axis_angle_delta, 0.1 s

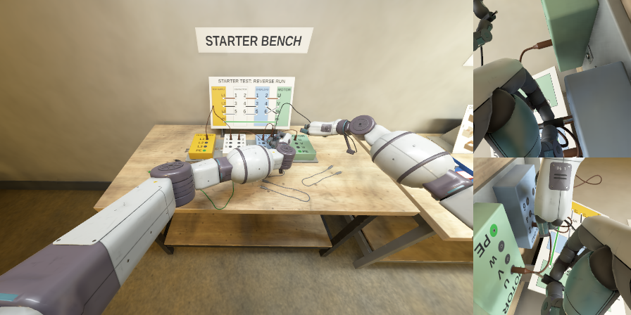R 890 -387 155, 83 -4 -55, 10 99 8, 0, tips 25 45 133, 27 70 135, 9 56 79. L 913 -202 97, 83 47 -29, -52 84 -13, 0, tips 24 -44 133, 27 -70 135, 9 -56 79. Base. Head 0 43. Camera 180 0 622, 73 0 -68, 0 -100 0

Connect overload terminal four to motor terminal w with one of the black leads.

right position: 0.0 0.0 0.0; thumb: 0.2 1.0 -0.4; index: 0.2 -1.2 -0.8; middle: 0.0 0.0 0.0
left position: -0.1 0.0 -0.6; rotation: 0.40 0.69 0.60 0.1; thumb: 0.2 -1.2 -0.5; index: 0.2 1.1 -0.6; middle: 0.0 0.0 0.0
base: 0.0 0.0 0.0
head: 0.1 0.0
